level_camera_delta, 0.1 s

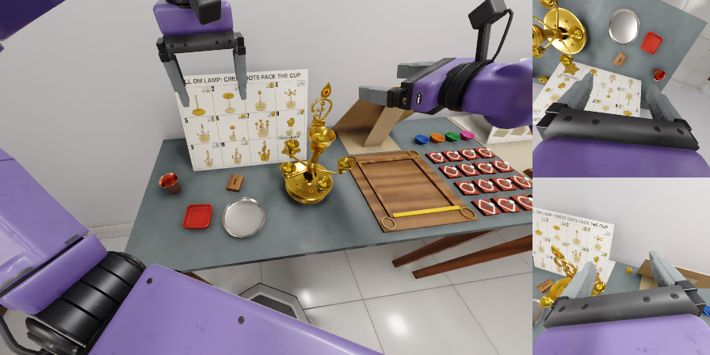R 256 174 399, -36 33 87, 86 -25 45, 94. L -96 162 324, 0 100 0, -97 0 -24, 94. Base. Head 18 52. Camera 496, 0 79 62, 100 0 0

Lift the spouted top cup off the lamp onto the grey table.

R474549455469473495500 L500500500 B500500500 E501499
